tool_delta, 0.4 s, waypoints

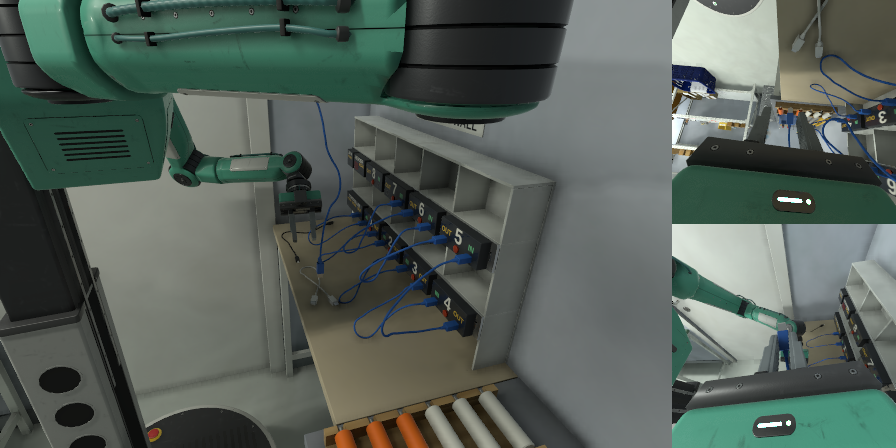R -46 61 790, -37 42 83, 92 0 40, 15. L -79 421 842, 15 68 -72, 99 -3 17, 38. Base. Camera 605, 0 42 91, 100 -1 0

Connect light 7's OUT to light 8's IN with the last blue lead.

R500500500500500500485 L448516565489483484500 B500500500
